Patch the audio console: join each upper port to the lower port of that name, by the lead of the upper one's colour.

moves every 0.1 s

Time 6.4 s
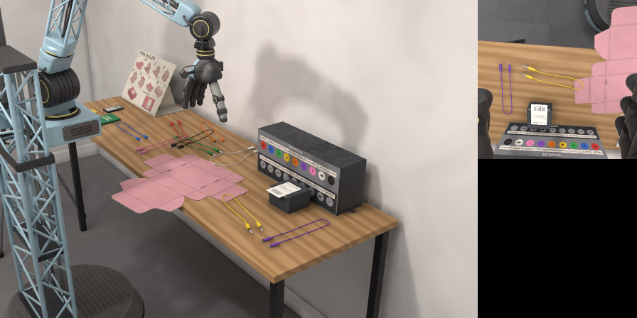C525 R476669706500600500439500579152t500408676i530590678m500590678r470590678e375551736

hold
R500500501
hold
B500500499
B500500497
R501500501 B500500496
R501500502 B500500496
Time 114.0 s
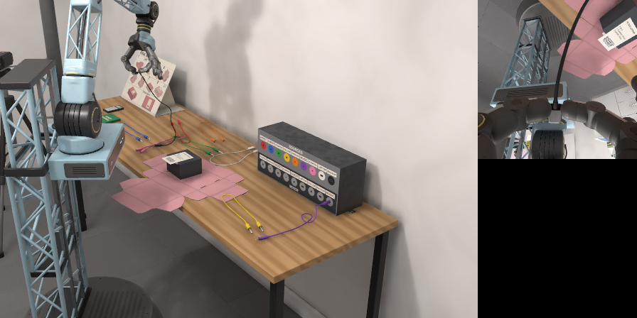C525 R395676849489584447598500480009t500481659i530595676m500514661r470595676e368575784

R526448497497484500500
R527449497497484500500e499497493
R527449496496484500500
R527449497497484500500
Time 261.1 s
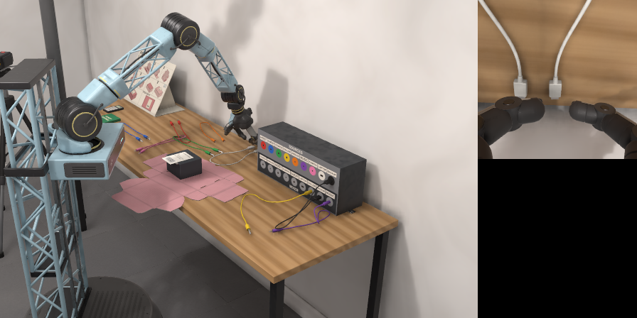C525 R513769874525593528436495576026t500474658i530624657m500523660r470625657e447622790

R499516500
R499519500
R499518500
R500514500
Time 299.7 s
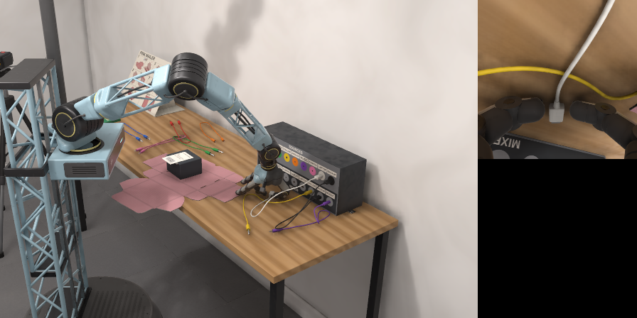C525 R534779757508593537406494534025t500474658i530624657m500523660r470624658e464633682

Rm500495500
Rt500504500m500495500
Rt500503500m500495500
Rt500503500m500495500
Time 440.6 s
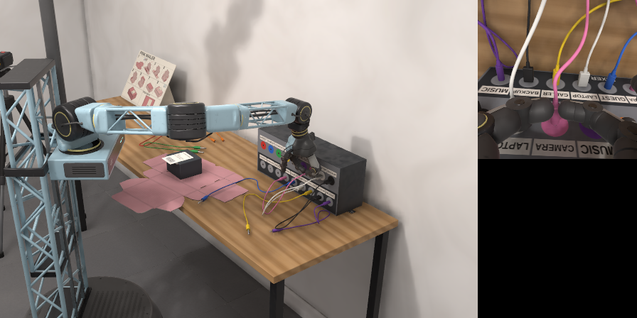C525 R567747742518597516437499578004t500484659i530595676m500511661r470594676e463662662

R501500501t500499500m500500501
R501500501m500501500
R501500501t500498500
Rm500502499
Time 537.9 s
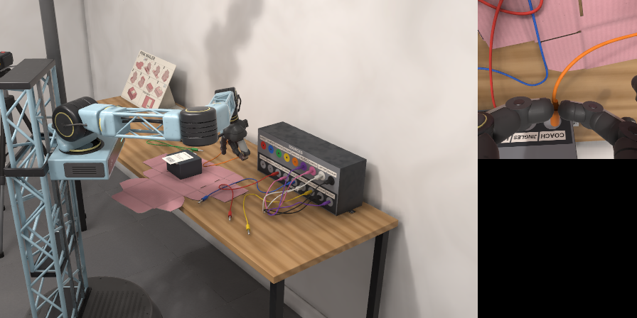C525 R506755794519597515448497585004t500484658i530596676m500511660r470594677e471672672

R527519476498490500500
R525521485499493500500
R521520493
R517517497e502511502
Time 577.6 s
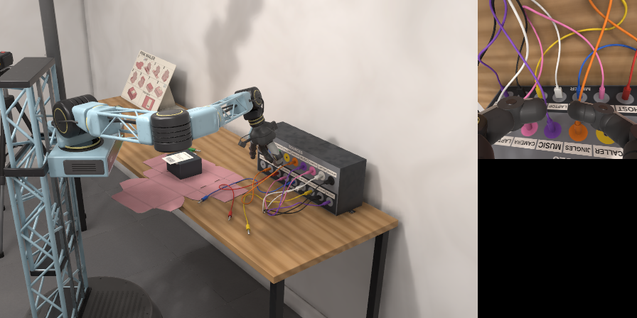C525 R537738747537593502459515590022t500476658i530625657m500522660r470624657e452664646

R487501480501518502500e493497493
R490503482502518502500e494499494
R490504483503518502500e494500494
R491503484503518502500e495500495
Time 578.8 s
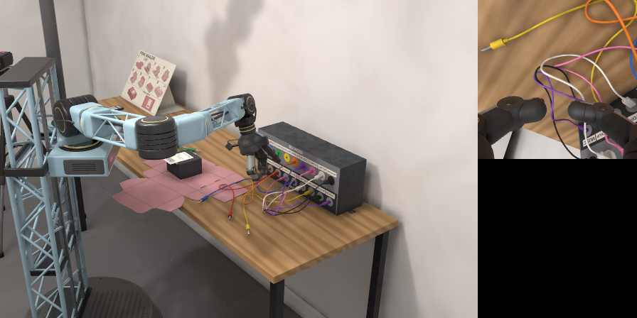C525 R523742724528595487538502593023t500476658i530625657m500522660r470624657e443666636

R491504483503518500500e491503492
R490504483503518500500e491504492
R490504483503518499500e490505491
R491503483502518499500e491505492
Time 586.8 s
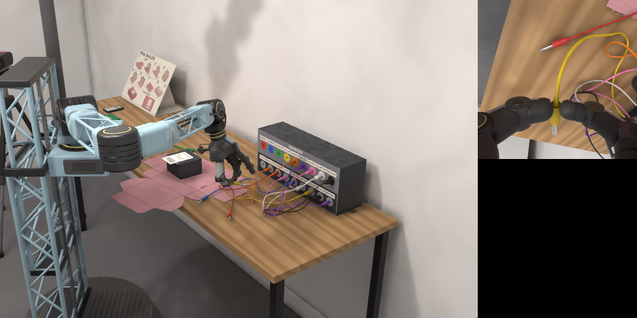C525 R498742714528596494546492588006t500483659i530596676m500512661r470596676e419666619

R497494516501482500500e499504499
R496494515500482500500e500502500
R496494516500482500500e501501500
R496494516500481501500e501502499
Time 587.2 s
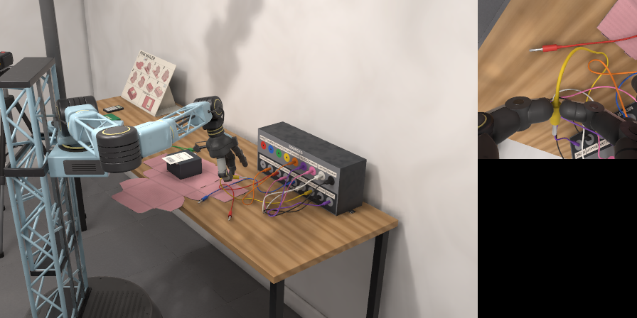C525 R496739721529596503518492598006t500483659i530596676m500512661r470596676e419667619

R497493515501481501500
R497494516501482500500
R499495517500482500500e506502503
R503496519499482500500e513503507
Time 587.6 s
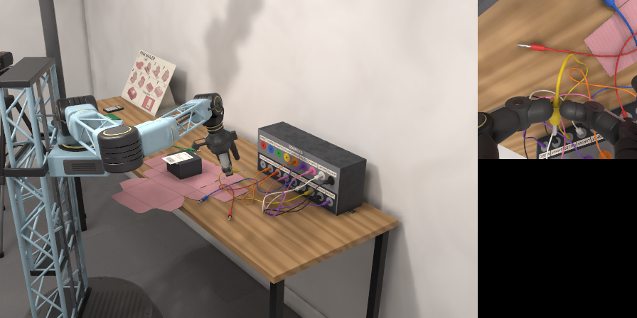C525 R494736728527596511491492599006t500483659i530596676m500512661r470596676e421667620

R512498523499482501500e521503511
R520499527499482501500e530501519
R529502531498482501500e538503525
R535503534497482501500e543505530
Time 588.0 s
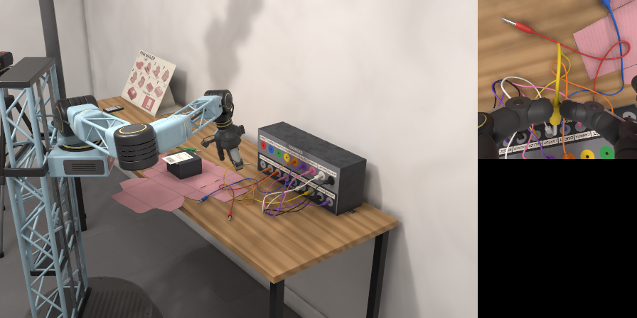C525 R500736737523596515469493595006t500483659i530596676m500512661r470596676e432668627

R537504536497482500500e544503535
R537505535497483500500e541504535
R535506532498486500500e535504532
R533508528498490499500e531505531
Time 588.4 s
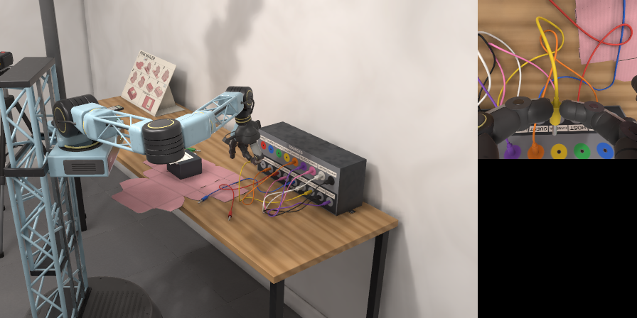C525 R517738753517597516444497583006t500483659i530596676m500512661r470596676e449670641

R530509524499494499500e526506528
R526510521500497499500e521506524
R522510516500499499500e516505519
R518509513e513505516
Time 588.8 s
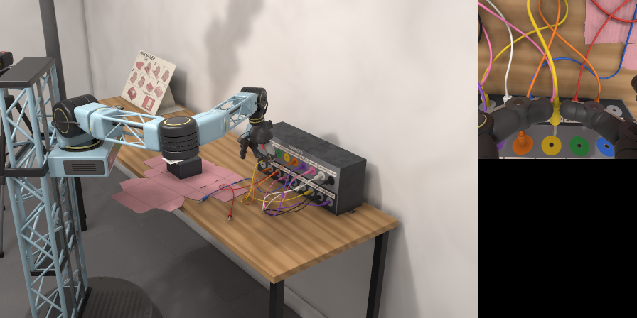C525 R528742762516597515439498579006t500483659i530596676m500512661r470596676e459672652

R513506509e509506511
R509504506
hold
hold
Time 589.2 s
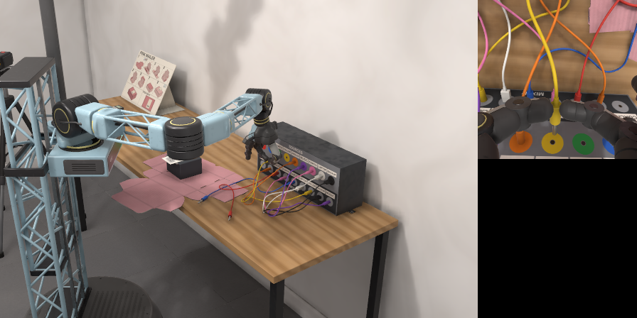C525 R532744765517597515439498579006t500483659i530596676m500512661r470596676e461674655

R500500500
hold
Rt500513492m500479486
R503500502t500519487m500471478
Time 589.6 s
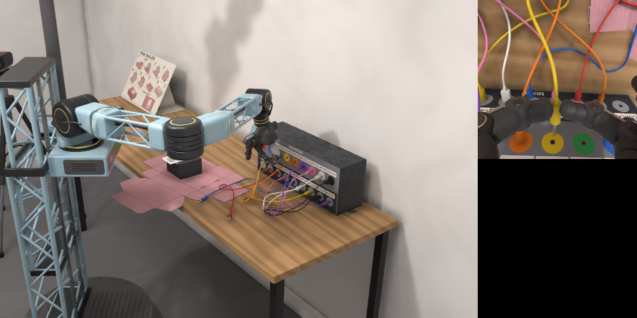C525 R532744765517597515439498579006t500483659i530596676m500512661r470596676e461674655

R507500505t500520487m500470477
R511501508t500521486i500499500m500469477r500499500
R512501508501500499500
R511502507
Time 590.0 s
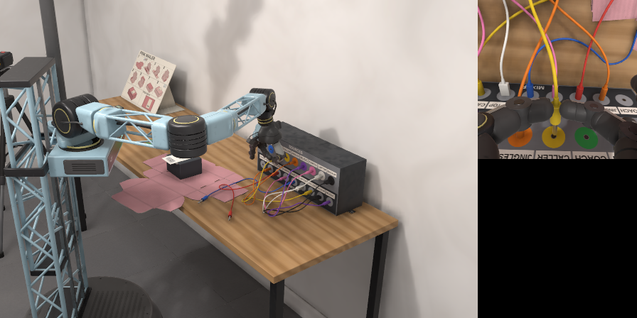C525 R537745768518597516439498580005t500484659i530595676m500512661r470595676e464674658

R508503506
R506503505e505505507
R505503503
R503502502
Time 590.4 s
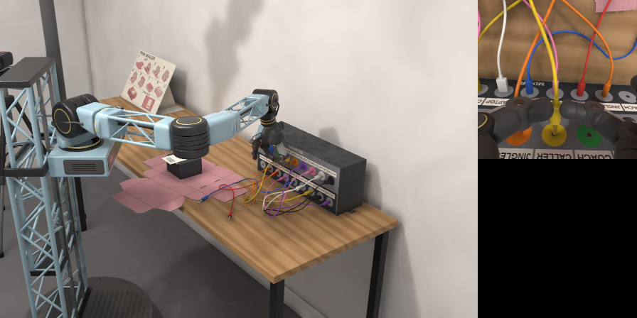C525 R539746769518597516439498579005t500484659i530595676m500512661r470595676e465676661

R503500503
R503499503
R504499503
R505499504
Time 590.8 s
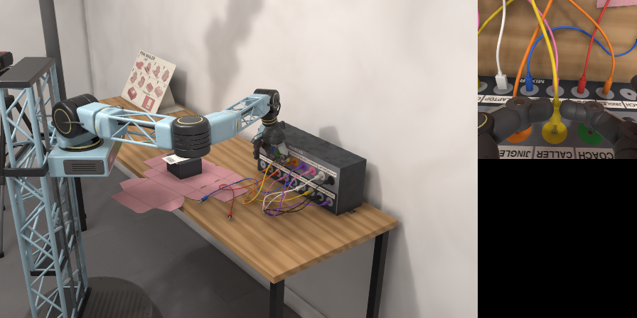C525 R541746771518597516439498580005t500484659i530595676m500512661r470595676e466675662

R506500505
R506500505
R506499505
R505499504
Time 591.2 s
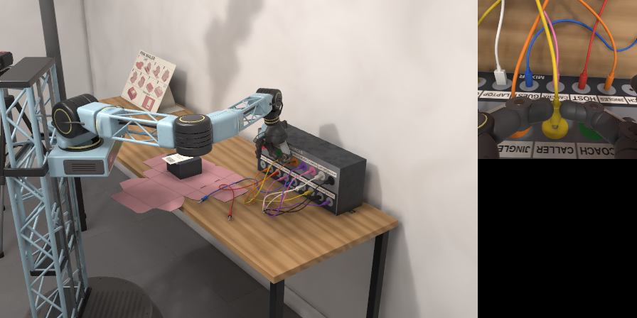C525 R543746772518597516440498580005t500484659i530595676m500512661r470595676e467675664

R504500503
R504500503
R503500503e502503503
Re501504501
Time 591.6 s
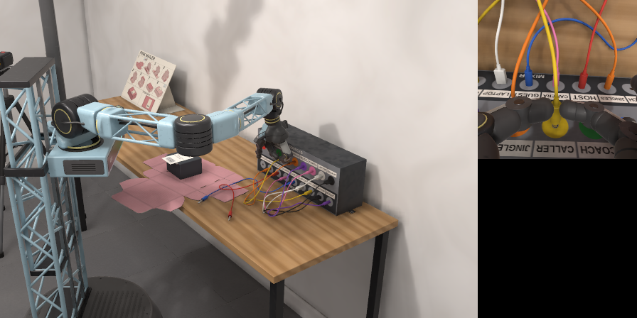C525 R543746772518597516439498580005t500484659i530595676m500512661r470595676e468675665

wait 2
R502500502
Rt500516489m500475483
R501500501t500506497m500491495
R500500500t500499500m500500501
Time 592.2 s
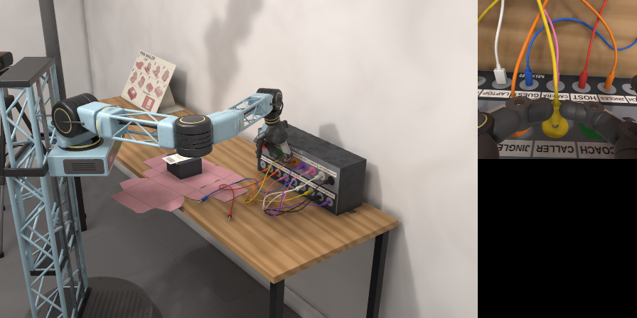C525 R543746772518597516439498580005t500483659i530595676m500512661r470595676e468676665

Rm500501500
Rt500499500
Rt500498500m500502500
Rt500496500m500504500
R499501500499499499500t500493500i500510495m500507500r500509496
R499501500498498497500t500495499i500519489m500507499r500513493
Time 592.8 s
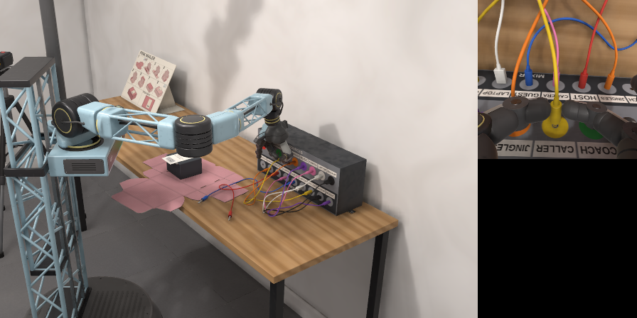C525 R543746772518597516439499579013t500480659i530596675m500516661r470596676e468676665

R497503499497497492500i500520488r500522487
R496505497496495488500t500499499i500519487m500502499r500519488
R495506497496495488500i500513490r500516488e494497491
R496504498497495490500r500509493e494500491
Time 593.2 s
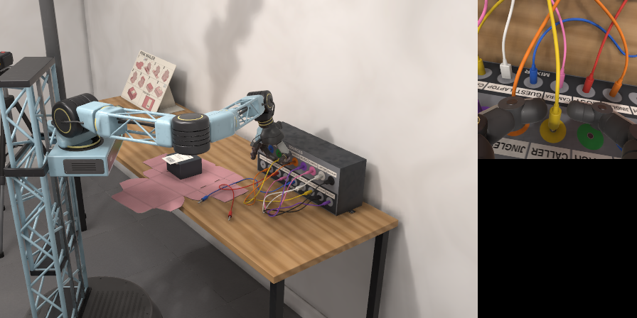C525 R542748772529595513435509576020t500477658i530618663m500521660r470617663e466673662

R498503500498497494500i500505496r500505495
Rt500501500
hold
R500500500r500501499
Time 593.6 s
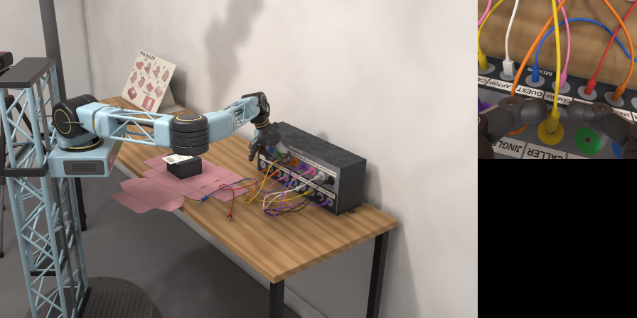C525 R542749772535593512434516573020t500477658i530625657m500520660r470624657e465673661

Rt500502500m500498500
Rt500505500m500495500
R501500500
Rt500504500m500495500
R501499500t500503500m500495500
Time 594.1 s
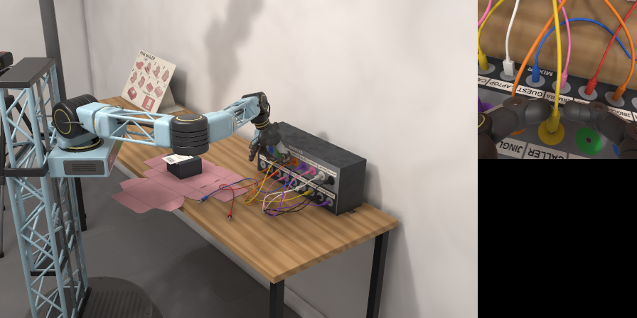C525 R542749771535593512434516573011t500482658i530624657m500516660r470624657e465673661

Rt500503500m500495500
Rt500499500m500495500
Rm500495500
Rt500500499m500499499
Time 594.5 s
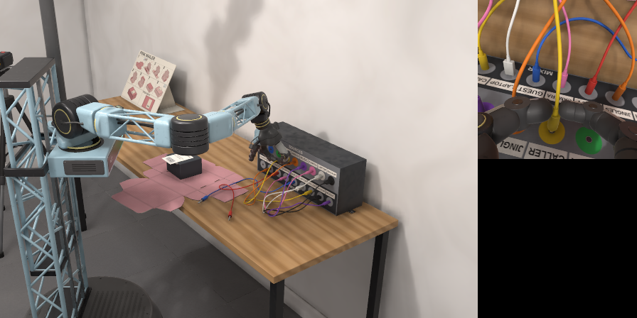C525 R542748771535593512434516573005t500482658i530624657m500511660r470624657e465673661

R500500501t500507497i500497503m500491495r500497503
R501500502t500511495i500493506m500486491r500494505
R502500504i500493506r500493506
R504500505t500510495i500492506m500485491r500492506
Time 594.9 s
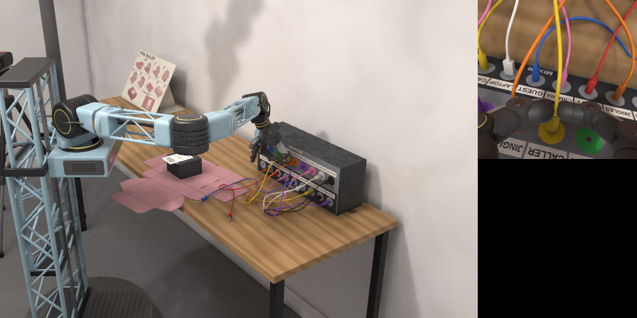C525 R542749772535593512434516573001t500484657i530618662m500509659r470619662e465673661

R505501506t500512494i500492506m500483489r500492506
R507501507t500513493i500492506m500480487r500492506
R508500508t500515492i500492505m500477485r500492505
R508500510t500517490i500492505m500475482r500492505
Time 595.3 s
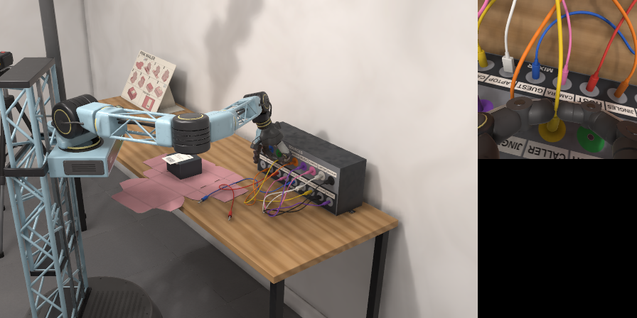C525 R544749773535593512434516574000t500485657i530609669m500509659r470609669e466673663

R506500508t500518489i500492505m500472480r500492505
R505500506i500492505r500492505
Ri500492504r500492504e503504504
Rt500518489i500495502r500493504
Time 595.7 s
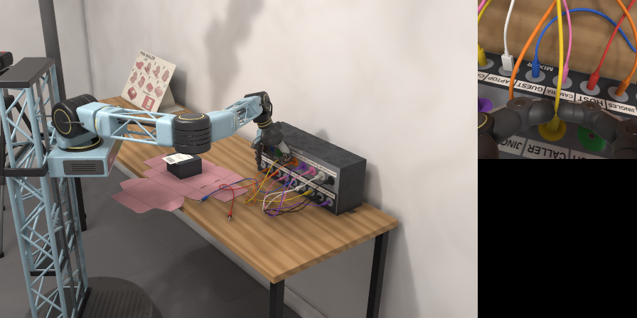C525 R544749773535593512435516574000t500485656i530599675m500509659r470600674e467673664

hold
Ri500496501r500496502
hold
R502499504
R500499503m500473480
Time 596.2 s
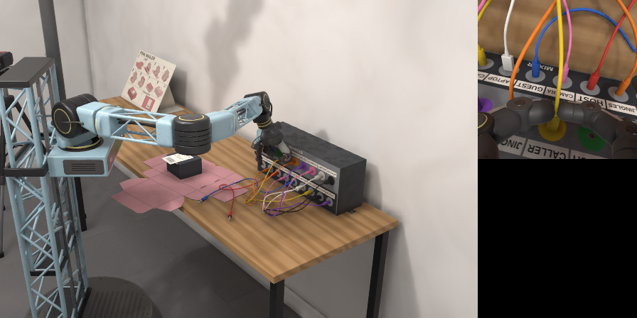C525 R544749773536593512435516574000t500485657i530594676m500509659r470595676e467674663

R499499502t500512493i500508497m500481487r500508496
R498499502t500501498i500516491m500498496r500517491
Rt500493502i500522487m500511501r500521487
Rt500492502m500513501r500518488
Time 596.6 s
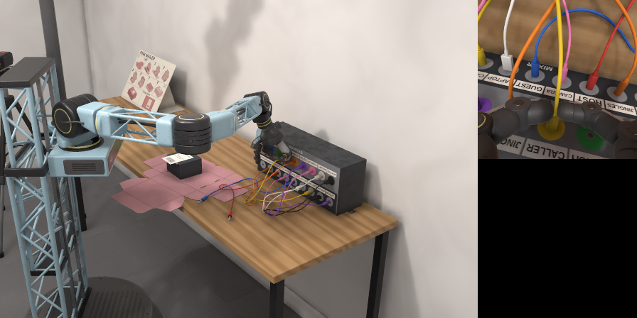C525 R544749774536593512434516574004t500483657i530608669m500510658r470609669e467673663

R499499501t500492501i500513491m500513502r500514489
R499499500t500494501i500509493m500506501r500510492
R498497498i500508494m500501500
R498496498t500500499m500499500
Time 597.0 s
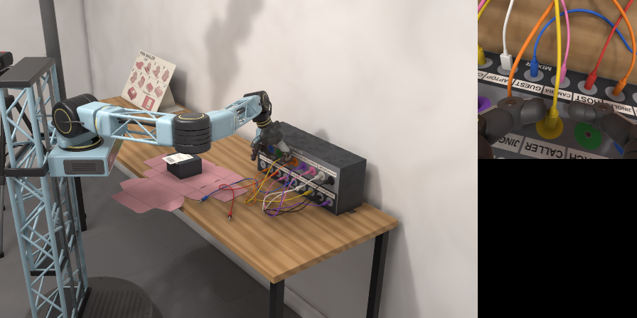C525 R543748774535593512434516573023t500476658i530623659m500522660r470623658e467673663

R498497498t500501500
Rt500502500
hold
hold
R499497500
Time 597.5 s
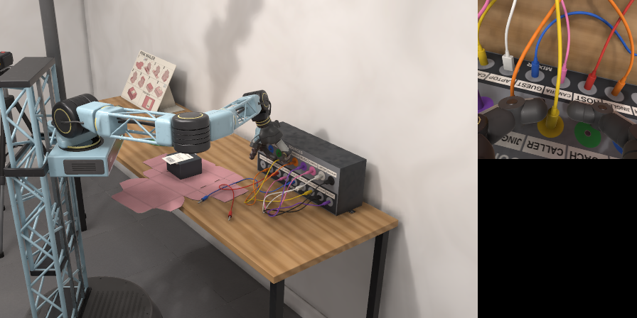C525 R543747773535593512434516573020t500477658i530625657m500521660r470624657e466672663

R498494499
R493489498e497497496
R488486498
R480484500
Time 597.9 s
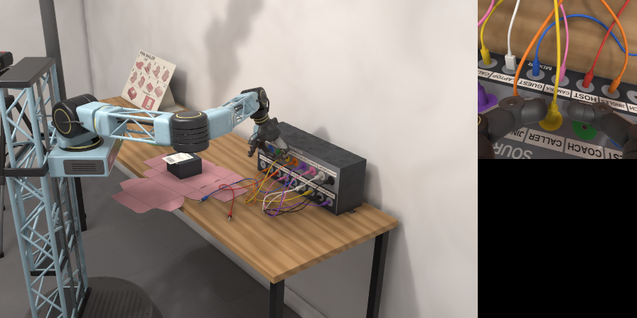C525 R540744772535593512434516573020t500477658i530625657m500521660r470624657e465671661

R473484503t500499500m500501500e494489493
R466487508500501501500e495490494
R462490514501503501500e499491501
R462494523501505502500e505493509
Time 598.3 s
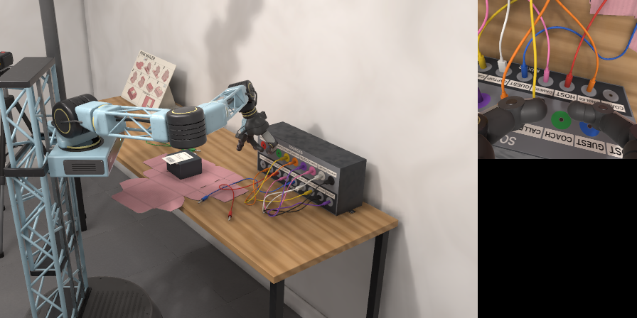C525 R529738774535593512434515574022t500477658i530625657m500521660r470624657e463666659

R463498531501507503500e512495520
R466503537502510503500e517497529
R467505542502512503500e520499534
R467506544502512504500e522502541
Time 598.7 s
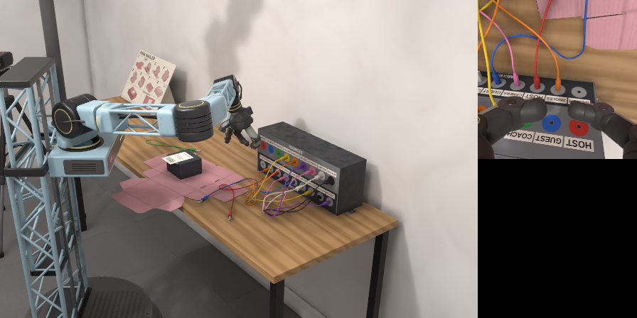C525 R514738787534593510443512582022t500476658i530625657m500522660r470624657e469665670

R468506545503512504500e521504543
R468506545503512504500e519504542
R468506545503512503500e518505544
R468505545504512503500e516505545
